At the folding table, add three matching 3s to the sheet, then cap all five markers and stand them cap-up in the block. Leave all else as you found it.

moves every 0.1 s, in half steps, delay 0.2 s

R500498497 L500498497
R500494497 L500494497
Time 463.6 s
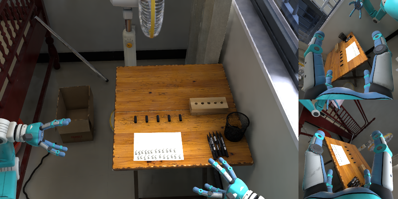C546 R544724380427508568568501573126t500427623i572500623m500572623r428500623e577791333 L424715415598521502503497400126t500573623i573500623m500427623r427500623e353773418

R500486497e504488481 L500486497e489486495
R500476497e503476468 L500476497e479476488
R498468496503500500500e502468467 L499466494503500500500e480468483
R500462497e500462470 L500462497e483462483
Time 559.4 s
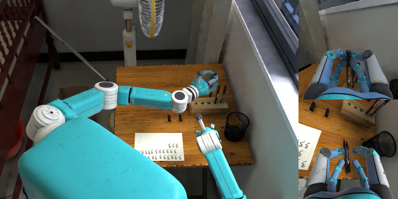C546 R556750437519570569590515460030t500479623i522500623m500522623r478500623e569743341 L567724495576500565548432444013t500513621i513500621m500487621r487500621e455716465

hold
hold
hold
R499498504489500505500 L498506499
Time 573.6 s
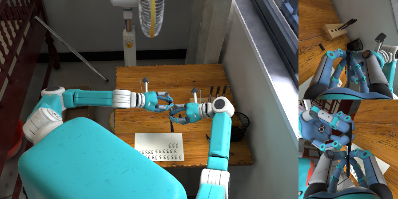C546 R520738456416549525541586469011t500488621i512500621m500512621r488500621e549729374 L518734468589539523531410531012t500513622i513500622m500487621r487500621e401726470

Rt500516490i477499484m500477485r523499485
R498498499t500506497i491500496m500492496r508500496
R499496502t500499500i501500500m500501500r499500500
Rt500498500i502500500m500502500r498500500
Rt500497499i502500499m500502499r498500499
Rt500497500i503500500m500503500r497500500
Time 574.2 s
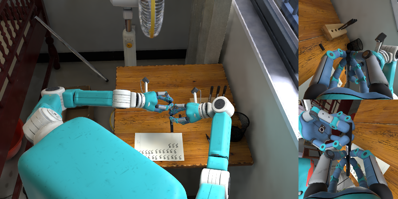C546 R520738456416549524541586469014t500486622i514500622m500514622r486500622e549728374 L518734468589539524531410530012t500513622i513500622m500487621r487500621e401726470

R502496497t500493501i507500501m500508501r492500501
R521490485t500493501i509500501m500510501r491500501
R539484474501500498500t500497501i504500501m500504501r495500501 L504496501503500500500
R544484470504502491500r499500501 L522488511518496503500e529508501
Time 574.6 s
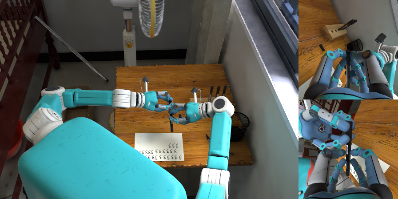C546 R520738456416549524541586469022t500482622i518500622m500518622r482500622e549728374 L518734468589539524531410530012t500513622i513500622m500487621r487500621e401726470

R543490472505506479500m500499501 L544480525535492506500e556506504
R538500475509510464500 L560476533547490507500e577500506
R535508479514512451500 L568472539556488508500e585496505
R532514479516514445500 L572472540557488509500e586492501
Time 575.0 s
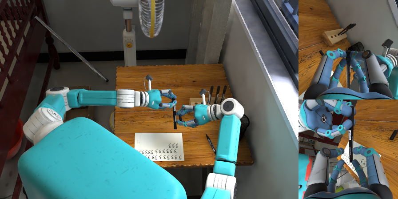C546 R529736450421555527547583471030t500479623i522500623m500522623r477500623e554731369 L523732472588537531533407519012t500513622i513500622m500487621r487500621e408727470

R534514477517514443500 L574470541559488508500
R535516476518516444500 L572472540559488508500
R539520474518518444500 L571472542557488509500
R544522473520518445500 L571474542556488508500
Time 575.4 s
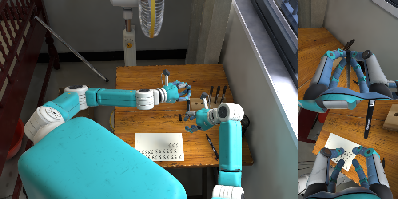C546 R538740446451577542574562473030t500479623i522500623m500522623r478500623e560735361 L539726481582524552539410481012t500513622i513500622m500487621r487500621e426725471

R550524472522520446500 L563480539550488506500
R555528468524524450500 L548504530532494503500
R556530467525524456500 L532522521516498502500
R548526471520520465500e507528436 L516518512
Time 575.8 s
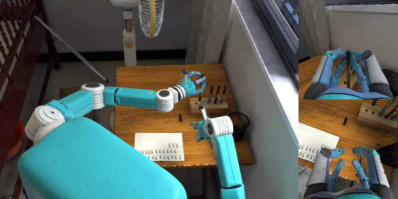C546 R549745441492580559589532468030t500479623i522500623m500522623r478500623e564741349 L555721491576504565547427450012t500513622i513500622m500487621r487500621e443720468

R535516479516514475500
R518506489508508486500
hold
L498498499
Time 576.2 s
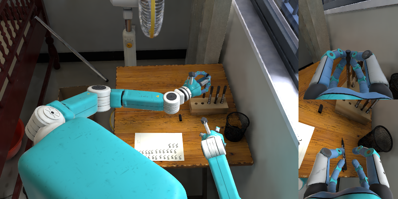C546 R560751435522568570590514458030t500479623i522500623m500522623r478500623e565748336 L559725494576500566548432445012t500513622i513500622m500487621r487500621e447721466

hold
R498498499
R500498500499500502500 L498498499
R501498506486500505500 L500506500
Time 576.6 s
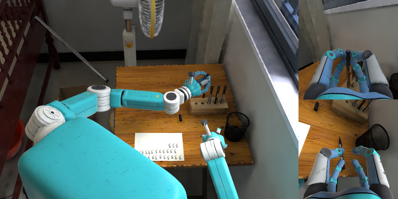C546 R561751435524567570589512457030t500479623i522500623m500522623r478500623e565748335 L559725494576500566548432445012t500513622i513500622m500487621r487500621e447721466

R503498512470500510500 L500518500
R503500520458500514500 L499530502
R504502522450502518500 L500536500
R505500524449502520500 L498532499
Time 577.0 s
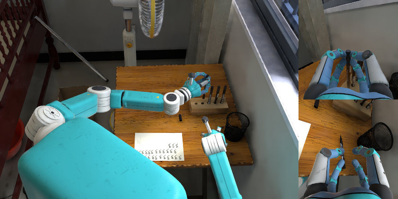C546 R561752436521576562589511456030t500479623i522500623m500522623r478500623e566745341 L559727495576500566548431445012t500513622i513500622m500487621r487500621e447722465

R504500522449500520500 L498526499
R503500517455500517500 L498522499
R502498514463500513500 L498520499m501530477r528501480
R501498508481500506500 L500510497
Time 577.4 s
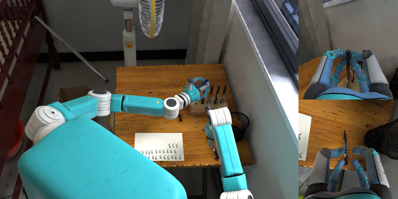C546 R562753440510595528588505452030t500479623i522500623m500522623r478500623e565733360 L559734495576500565548431445012t500513622i513500622m500487621r487500621e447726463

R499496502494500501500
R500498497
hold
hold
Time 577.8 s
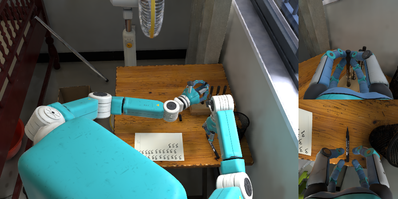C546 R563754442504599511587502451030t500479623i522500623m500522623r478500623e563725368 L559738495576500565548431445012t500513622i513500622m500487621r487500621e447727462

hold
hold
hold
L498494499
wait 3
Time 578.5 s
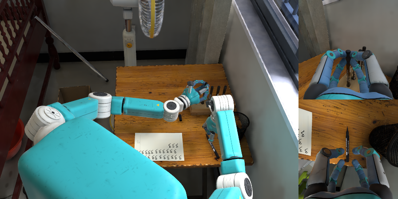C546 R563754442504599511587502451030t500479623i522500623m500522623r478500623e563725368 L559737495576500565548431445012t500513622i513500622m500487621r487500621e447727462

R499498504493500503500 L500510500
R499498512486500505500 L500522500
R499498514485500507500 L498526499m501530477r528501480
R499498512486500505500 L498522499t500483489i475501483m501524484r522501486
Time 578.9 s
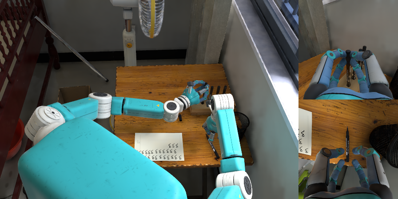C546 R563754443503600508587501451030t500479623i522500623m500522623r478500623e563724369 L559739495576500565548432445012t500513622i513500622m500487621r487500621e447727462

R498496506490500503500 L500512497t500494497i491500495m500509496r508500496
Lt500501500i501500500m500499500r499500500
Lt500502500i502500500m500498500r499500500
Lt500502500i502500500m500498500r498500500
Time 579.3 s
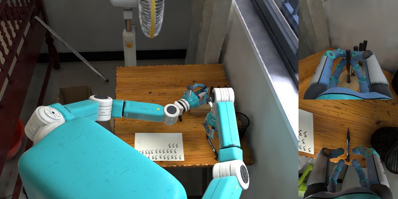C546 R563754445500600499587500451030t500479623i522500623m500522623r478500623e560718375 L559743495576500565548432445014t500514622i514500622m500486622r486500622e448729460

Lt500503500i503500500m500497500r497500500
Lt500507500i507500500m500493500r493500500
Lt500508500i508500500m500491500r491500500
Lt500505501i506500501m500494501r494500501
L498496499i503500501r498500501
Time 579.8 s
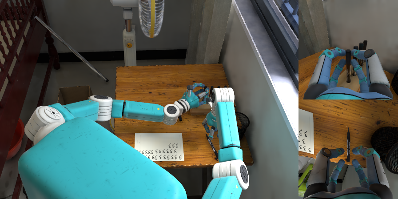C546 R563754445500600499587500451030t500479623i522500623m500522623r478500623e560718375 L559743495576500565548431445024t500519622i519500622m500482622r481500622e448729460

hold
hold
hold
L494496495
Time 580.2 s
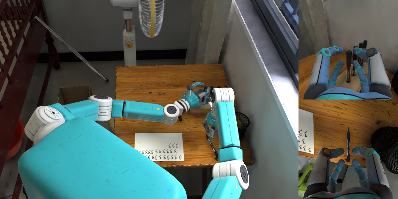C546 R563754445500600499587500451030t500479623i522500623m500522623r478500623e560718375 L559743495576500565548431445035t500524623i524500623m500476623r476500623e448729460

L488496489
L475494480
L465490470499500502500t500499500i499500500
L461492469493500507500t500495498i494500498m500506498r506500498
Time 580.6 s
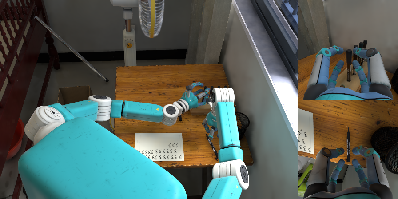C546 R563754445500600499587500451030t500479623i522500623m500522623r478500623e560718375 L558743494576501565548431445035t500524623i524500623m500476623r476500623e446730460

L463496473482502514500t500498500i498500500m500503500r502500500
L470502480468506524500t500496498i494500498m500506498r506500498
L477506488459508532500t500501501i501500501m500499501r498500501
L479508492454506536500i501500501m500499501r498500501
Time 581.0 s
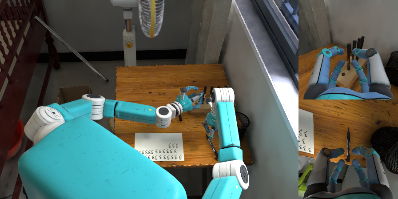C546 R563754445500600499587500451030t500479623i522500623m500522623r478500623e560718375 L550743488576509565552431450029t500521622i521500622m500479622r479500622e439730464

L477512491450504538500
L477512491449496537500e513454519
L480512490448488534500
L483512490449478532500
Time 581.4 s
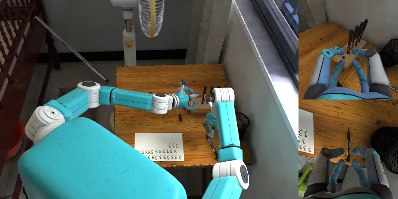C546 R563754445500600499587500451030t500479623i522500623m500522623r478500623e560718375 L545746486570549552568433471029t500522623i521500623m500479623r478500623e436719472

L481510491452472532500
L484510491456466530500
L485510494460462528500
L485510494463458527500
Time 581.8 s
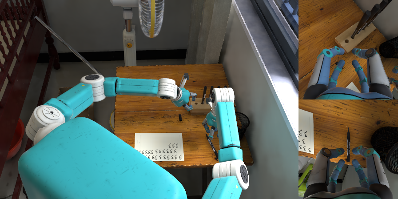C546 R563754445500600499587500451030t500479623i522500623m500522623r478500623e560718375 L540750484547580537585447506030t500522623i521500623m500479623r478500623e443712472

L485510494464456529500
L486510495464458529500
L488508496466460527500
L488506496472464522500
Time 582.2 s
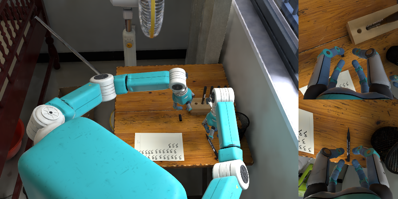C546 R563754445500600499587500451030t500479623i522500623m500522623r478500623e560718375 L536753482519596521585473546030t500522623i521500623m500479623r478500623e454709468

L491506496478472516500
L494502498487484511500
hold
L498496499
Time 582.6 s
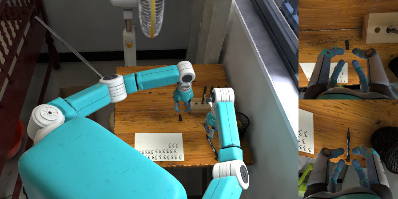C546 R563754445500600499587500451030t500479623i522500623m500522623r478500623e560718375 L533755481499600502571499570030t500522623i521500623m500479623r478500623e463705463

hold
R500502497 L498504499
R500522493 L499530502
R503544490 L499556502
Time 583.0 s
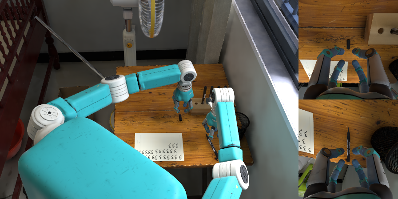C546 R563754445500600499587500451030t500479623i522500623m500522623r478500623e560718375 L533755481497600500570502572030t500522623i521500623m500479623r478500623e464705462

R504552488501500498500e504526481 L500564500501502498500
R503548490 L499556502
R500536493 L500544500
R500528497 L500532500
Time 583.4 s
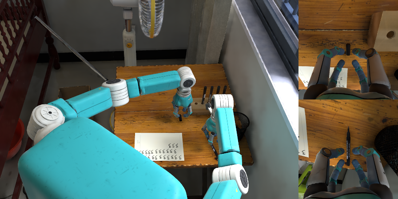C546 R563763443500600499587500451030t500479623i522500623m500522623r478500623e560722372 L533766482497600501570501571030t500522623i521500623m500479623r478500623e465709460

R500524497 L498516499
R498524499
R500514500
R500504500
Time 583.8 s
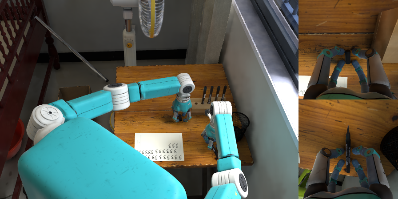C546 R563770442500600500587500451030t500479623i522500623m500522623r478500623e560725371 L533773482498600501571501571029t500522623i521500623m500479623r478500623e466711458

Rt500499500 Lm500499500
Rt500504500i496500500m500495500r505500500 Lt500495500i495500500m500505500r505500500
hold
Rt500504500i496500500 Lt500494500i495500500
Rt500504500i495500500m500495500r505500500 Lt500495500i495500500m500505500r505500500
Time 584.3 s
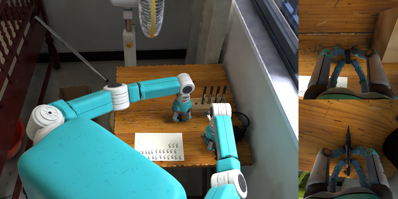C546 R563771442500600500587499451026t500481623i520500623m500520623r480500623e559725371 L533773482498600501571500571026t500520623i520500623m500480623r480500623e466711458

Rt500504500m500495500r505500500 Lt500495500i495500500m500505500r505500500
Rt500504500i495500500m500495500r505500500 Lt500499500i500500499m500501500r503500500
Rt500504498i494500497m500494497r506500497 Lt500490495i486500493m500513493r513500493
Rt500513493i481500489m500480489r519500489 Lt500481488i474500483m500526483r525500483
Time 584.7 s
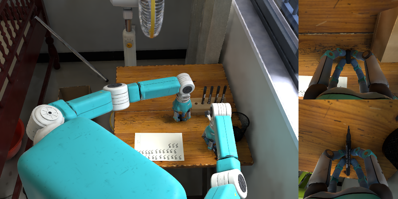C546 R563771442500600500587499451018t500484623i517500623m500516623r484500623e559725371 L533772482498600501571500571018t500516624i516500624m500484624r484500624e466711458

R498504499t500521486i470500478m500470478r529500478 Lt500475482i467500474m500533474r533500474
Rt500523484i468500476m500468475r531500476 Lt500477484i469500476m500531476r531500476
Rt500521485i470500477m500469476 Lm500530477r530500478
Ri471500478m500470477r529500478 Li470500478
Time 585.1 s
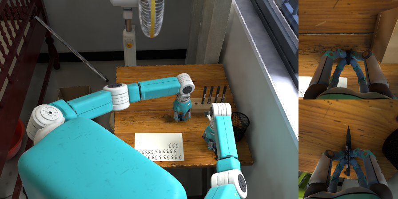C546 R563772442500600500587500451012t500487622i513500621m500513622r487500621e559725371 L533773482498600501571500571012t500513622i513500621m500487621r487500621e466711458

Rt500520486
hold
hold
R498476499 L497476498
R496454499500498503500 L495452496501500498500
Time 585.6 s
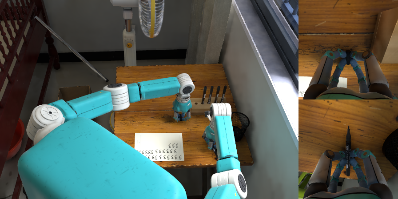C546 R563772442500600500587500451011t500488621i513500621m500513621r488500621e559725371 L533773482498600501571500571012t500513622i513500621m500487621r487500621e466711458

R484446501505496511500 L492440494507502487500
R472454502508494520500 L485446489509506477500
R458462504510492530500 L479450488513508468500
R446468506512490538500 L476452482517510460500
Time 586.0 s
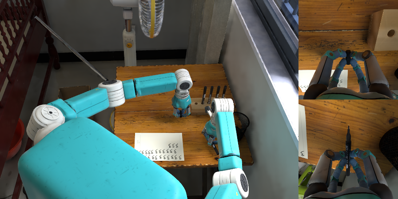C546 R561763443495600502588506453011t500488621i512500621m500512621r487500621e560724371 L532764481505600504571494570012t500513622i513500621m500487621r487500621e461711462

R439468505513488544500 L471450479520512455500
R433466508516486549500 L470448476521512451500
R428466507520486551500 L469446475522514446500
R425466508518486553500 L470446473523516448500e401538500
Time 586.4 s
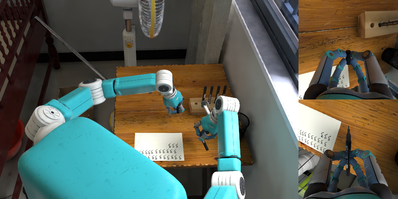C546 R548756444465593509585536462011t500488621i512500621m500512621r487500621e559726370 L528754477535592516570463561012t500513622i513500621m500487621r487500621e441717471

R427464509517486552500 L470446473523514448500
R431468509516486549500 L470448476522514446500
R441470509514488542500 L472450477522514449500
R459474512510492530500 L474456478521512454500
